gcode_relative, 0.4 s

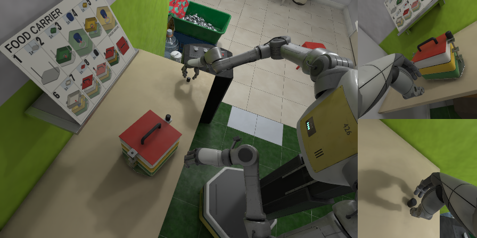R 536 -588 860, 0 0 -100, 97 -24 0, 39, tips 14 23 134, 25 78 135, 7 78 135, -11 78 131. L 505 40 993, 30 0 -95, -95 0 -30, 29, tips 15 -28 134, 25 -73 135, 7 -73 136, -11 -74 131. Base. Camera 652 384 1817, -7 -55 -83, -99 -9 14

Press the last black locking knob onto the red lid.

T1 G91 G1 X0.3 Y0.5 Z-14.8
T2 G91 G1 X0.0 Y0.0 Z0.0 A0.0 B0.0 C0.0 S28.6
